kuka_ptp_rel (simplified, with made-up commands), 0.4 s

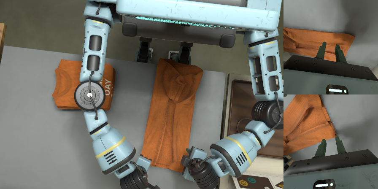R joints 120 5 -99 45 -71 87 -34, 623 -53 883, -16 13 -98, 94 -29 -19, 31. L joints 109 22 -77 72 -88 98 128, 568 115 889, -20 -12 -97, 96 -23 -17, 30. Torso joints 383. Base. Camera 476 -81 2002, -11 -1 -99, -12 99 0

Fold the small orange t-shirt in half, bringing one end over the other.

R: PTP_REL {A1 -1.66, A2 -3.52, A3 0.73, A4 -7.15, A5 -0.40, A6 2.12, A7 -15.36}
L: PTP_REL {A1 1.75, A2 -9.72, A3 -1.08, A4 -22.67, A5 -1.80, A6 -0.81, A7 -4.05}
